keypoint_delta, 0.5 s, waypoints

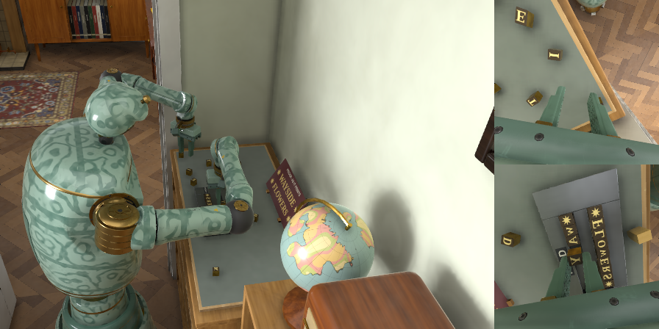R -26 1027 1234, 0 100 0, -98 -1 -19, 19. L -181 1023 1519, 0 100 -1, -86 1 52, 35. Base. Camera 1941, 3 58 82, 100 -5 0

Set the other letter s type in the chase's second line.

R500500500489500498511500502 L475508560490500466506500534 B500500500
